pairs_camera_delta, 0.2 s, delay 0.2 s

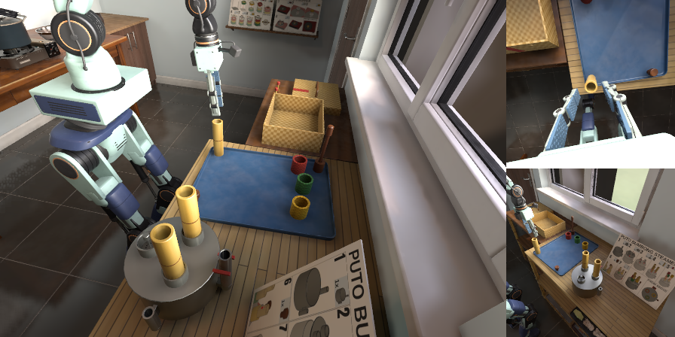R -117 -207 805, 5 76 65, -5 65 -76, 54. Base. Camera 586, 6 -75 -66

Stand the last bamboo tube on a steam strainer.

position x=-1 y=+14 z=+14 rotation rx=+0.4 ry=+0.2 rz=+0.0
